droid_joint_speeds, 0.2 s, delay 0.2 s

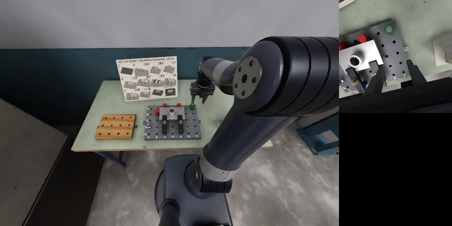R joints 3 17 98 0 65 -2, 428 -21 202, 0 -1 -100, -1 -100 1, 50. Torso joints 530. Base. Head -1 55. Camera 12 152 694, 57 -1 -82, -2 -100 0

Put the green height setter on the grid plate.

done
